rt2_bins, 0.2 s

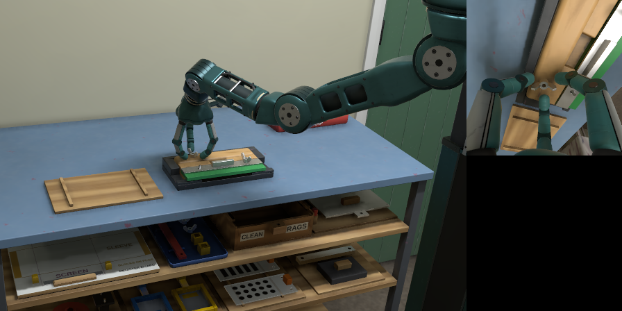R 365 -538 60, 0 0 -100, 16 99 0, 37, tips 0 -26 153, 24 14 153, -23 13 152. Base. Camera 921 876 772, -39 -82 -43, -91 40 7

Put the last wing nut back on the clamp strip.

0 128 128 126 128 128 128 230 128 135 128 123 125 128 133 125 128 128 128 128
